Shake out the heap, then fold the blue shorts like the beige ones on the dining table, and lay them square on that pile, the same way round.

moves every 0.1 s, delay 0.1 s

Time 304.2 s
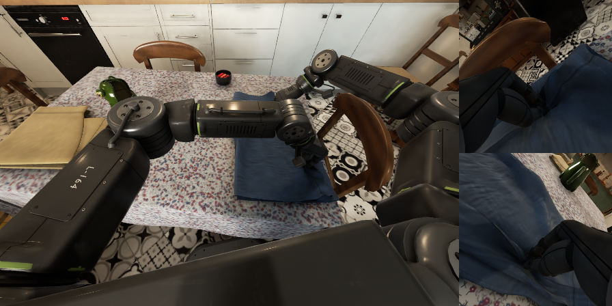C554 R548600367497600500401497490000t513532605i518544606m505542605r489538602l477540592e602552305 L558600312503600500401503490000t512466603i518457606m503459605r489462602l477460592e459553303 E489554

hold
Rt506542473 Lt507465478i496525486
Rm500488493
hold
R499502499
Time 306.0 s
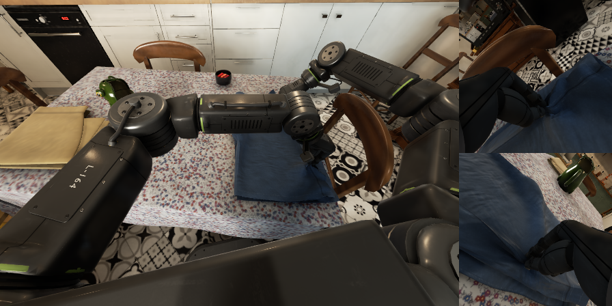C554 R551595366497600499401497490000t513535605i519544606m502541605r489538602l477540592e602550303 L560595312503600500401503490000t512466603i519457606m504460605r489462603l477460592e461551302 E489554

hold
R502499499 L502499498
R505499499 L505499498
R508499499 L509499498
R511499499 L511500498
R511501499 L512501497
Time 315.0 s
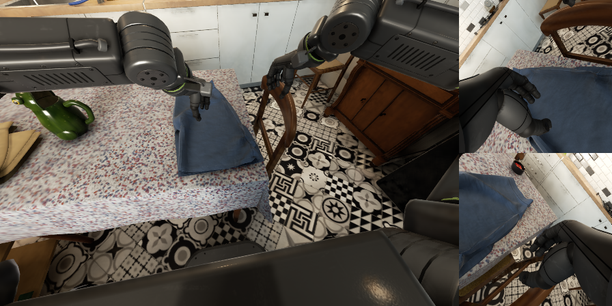C553 R536562351499600503455497589033t513516604i518562605m504562605r489563602l477564592e610532289 L484566335501600503471503404034t513484604i517437605m503437605r490437602l477435592e404521287 E492553

hold
hold
hold
hold
hold
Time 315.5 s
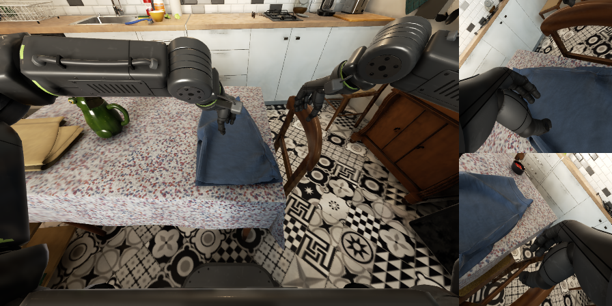C549 R552563343499600503468497595033t513516604i518562605m504562605r489563602l477564592e617533272 L498568335501600502458503409034t513484604i517437605m503437605r490437602l477435592e413522298 E500549

hold
R494500501t500498500i500502500m500502500r500502500l500502500 L496500503500499500500t500503500i500497500m500497500r500496500l500497500
R488501504500501500500t500492500i500508500m500508500r500508500l500508500 L492501507500498500500t500508500i500492500m500491500r500491500l500491500
R480504509500502500500t500487500i500513500m500513500r500513500l500512499 L487503514500497500500t500514500i500486500m500486500r500486500l500487499
R474506513500503500500t500483500i500517500m500517500r500516500l500514497 L482505519500496500500t500517500i500483500m500483500r500484500l500486497
R468509516500503500500t500483500i500516500m500517500r501514500l500513496 L479508523500494500500t500516500i500485500m500484500r500487500l500488496
R465511517500503500500r500510500 L477511525500494500500m500490500r500490500
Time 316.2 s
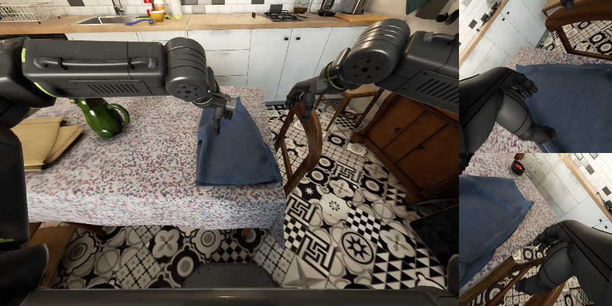C549 R547564347499600503470497595064t513502605i518578606m504578605r489578602l477578590e614532276 L494569340501600502461502408066t513500604i517421605m503421605r490421603l477420590e411524298 E500549

R465514517500504500500i500505499r500507500l500505498 L477513526500493500500
R466516516501504500500l500502499 L478514525501493500500i500499500
R468518515501504500500e474497526 L480516523501493500500
R470520514501504500500e475499524 L482517522501493500500
R473521513500504500500e476500522 L485518520500493500500
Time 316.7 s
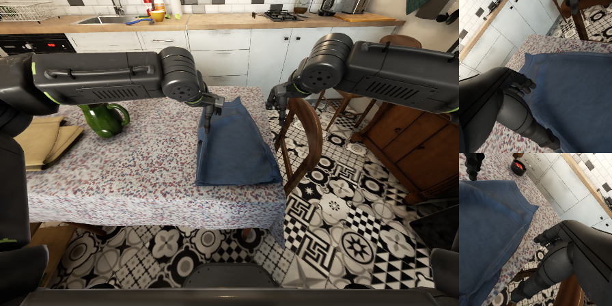C549 R534570353500600502475498597079t513493604i518583606m504586605r489587603l477585587e605530287 L486574350501600502470503405080t513507604i517414605m503414605r490414603l477416588e408528298 E500549

R476523512500504500500 L488519519500493500500
R479524511 L492520516500493500500
R482524510501503501500 L495521515500494500500e506507506
R485526509 L497523513
R487528508 L498525512
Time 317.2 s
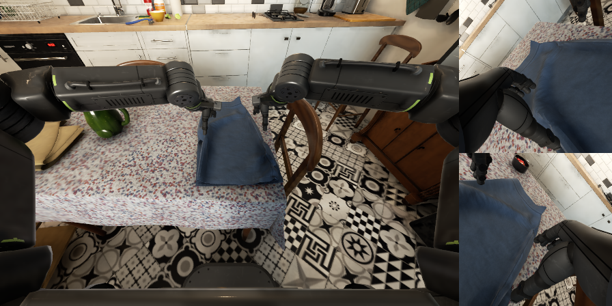C549 R525579358500600502479498598079t513493604i518583606m504586605r489587603l477585587e597531295 L482582357501600502478502402080t513507604i517414605m503414605r490414603l477416588e408532299 E500549

R489532507 L499528510501499500500
R490534506500500500500 L500530509
R492535505 L500530507
R494534504e491515509 L500529506
R495529503e493513507 L500525504
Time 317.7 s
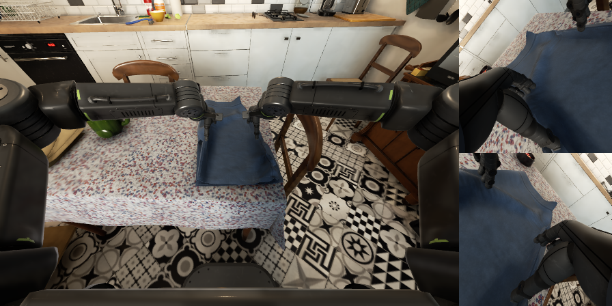C549 R521592361499600502480498598079t513493604i518583606m504586605r489587603l477585587e592537300 L482593361500600502480502402080t513507604i517414605m503414605r490414603l477416588e410537302 E500549

R497523501e495510505 L500520502
R498514500
L500506500
L500502499
hold
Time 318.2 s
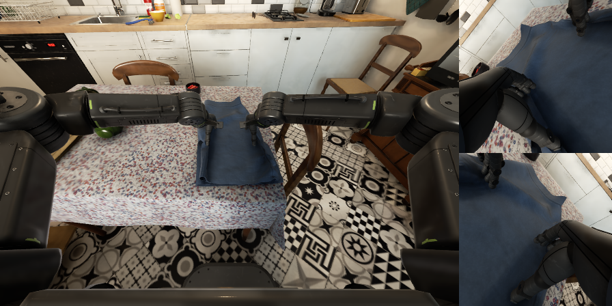C549 R520600362499600502480498598079t513493604i518583606m504586605r489587603l477585587e590541302 L482600362501600503480503402080t513507604i517414605m503414605r490414603l477416588e411541303 E500549

hold
hold
hold
hold
R501500500 L501500499
hold
hold
R501499499
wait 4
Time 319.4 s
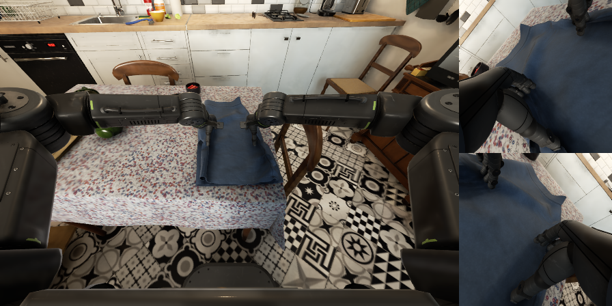C549 R520600362499600502480498598079t513493604i518583606m504586605r489587603l477585587e591541301 L482600362501600503480503402080t513507604i517414605m503414605r490414603l477416588e411541303 E500549

R500501499 L500501500t500500499
R500503499 L500502500
R500504499 L500503499
R500505499 L500503499t501499500
R500505499 L500503499
R500505499 L500503499t501498501
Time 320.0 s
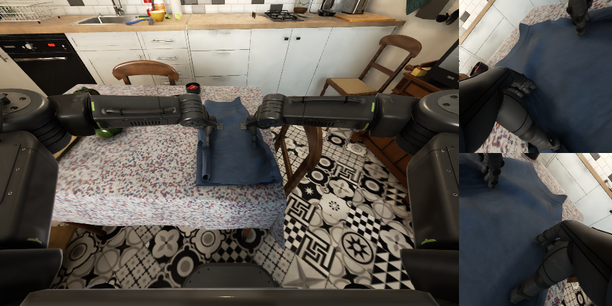C549 R520601362499600502480497598079t513493604i518583606m504586605r489587603l477585587e591542302 L482601362501600503480503402080t513506603i517414605m503414605r490414603l477416588e411542303 E500549

R500504499 L500504499t501497501
R500504500 L500504499
L500505500t500498500
R500503499i500504499 L500505500
R500503499i500505498 L500504500
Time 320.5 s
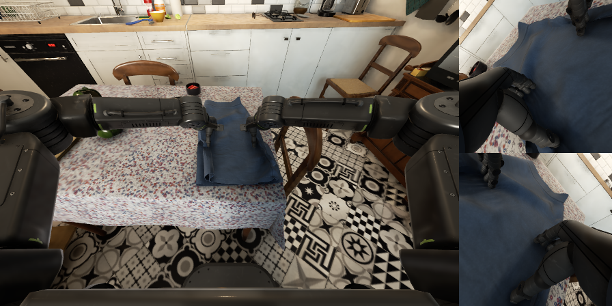C549 R520602362499600502480498598079t513493604i518583606m504586605r489587603l477585587e591542302 L483602362501600503480503402078t513505604i517414605m503414605r490414603l477416588e411543304 E500549

Ri500505498
Rt499499500i500504498m499500500
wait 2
Ri501505498
Ri501505498 Li501500500
Rt500499500i501505497
Ri501505497
R500503500i500505497
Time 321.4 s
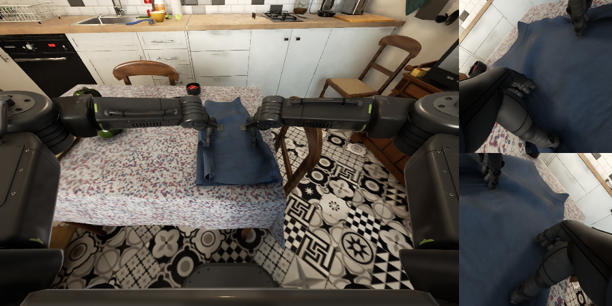C549 R520602362499600502480498598081t512493604i518586605m503586605r489587603l477585587e590543302 L483602362501600502480502402078t513505604i518414605m503414605r490414603l477416588e412543304 E500549

Ri500502499
Ri499500500
Rm501500500
Rt501500500 Li500501500
R501503499
Rt501501500i501500500
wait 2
R500503499t500508501i500497500m500495500r500496500l500496502 Lt500491501i500507501m500505500r500504500l500504502
Ri500497500 Lt500492501
Ri500498500m500494501r500496500 Lm500506500l500504502
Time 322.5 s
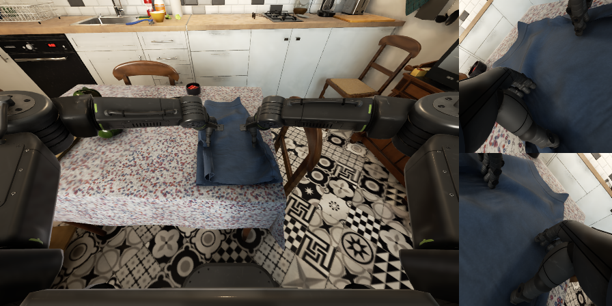C549 R520602363499600502480498598080t513492604i518584606m504585605r489586603l477585587e590543302 L482602362501600502480502402077t513505604i518415605m503415605r490414603l477416588e412543304 E500549

Rt500507501i500501499m500494500r500496500l500498501 Li500504500m500506500r500504500l500504502
R500504500t500507501r500496500l500498501 Lt500494500i500504499l500504502
Ri500503499m500495500r500496500l500497501 Lt500493500m500506500r500504500l500504502
R500503500t500507500i500506498m500495500r500496500l500496502 Li500505500m500505500r500504500l500505501
Rm500495500r500496500 Lt500493500i500507500m500505500r500504500l500505500
